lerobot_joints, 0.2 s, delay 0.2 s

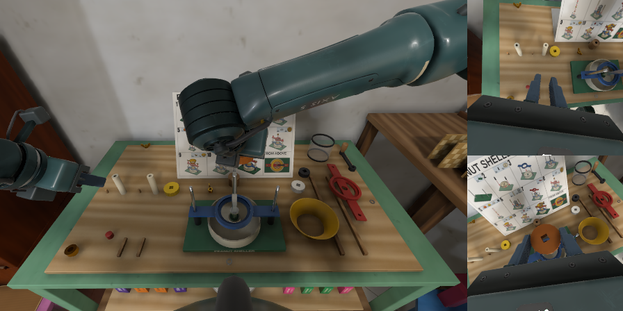R joints 117 10 -103 114 -107 92 116, 445 -15 289, 65 -19 -74, -25 -97 2, 56. L joints 124 88 -120 137 -108 64 39, 405 296 237, 56 -14 -82, -25 -97 0, 18. Torso joints 373. Base. Head 0 40. Camera 114 0 550, 77 0 -64, 0 -100 0
{"right_j1.pos": 116.8, "right_j2.pos": 10.3, "right_j3.pos": -103.0, "right_j4.pos": 113.7, "right_j5.pos": -106.5, "right_j6.pos": 92.2, "right_j7.pos": 116.1, "right_grip.pos": 51, "left_j1.pos": 124.1, "left_j2.pos": 88.3, "left_j3.pos": -119.8, "left_j4.pos": 137.4, "left_j5.pos": -107.5, "left_j6.pos": 63.8, "left_j7.pos": 39.0, "left_grip.pos": 17, "t1.pos": 372.7, "forward.pos": 0.0, "left.pos": 0.0, "turn_left.pos": 0.0, "pan.pos": 0.0, "tilt.pos": 40.0}

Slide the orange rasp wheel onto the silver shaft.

{"right_j1.pos": 115.7, "right_j2.pos": 5.3, "right_j3.pos": -104.0, "right_j4.pos": 112.9, "right_j5.pos": -107.5, "right_j6.pos": 95.1, "right_j7.pos": 124.2, "right_grip.pos": 49, "left_j1.pos": 124.1, "left_j2.pos": 88.4, "left_j3.pos": -119.8, "left_j4.pos": 137.5, "left_j5.pos": -107.5, "left_j6.pos": 63.8, "left_j7.pos": 38.9, "left_grip.pos": 17, "t1.pos": 372.6, "forward.pos": -0.1, "left.pos": 0.0, "turn_left.pos": 0.0, "pan.pos": 0.1, "tilt.pos": 40.1}
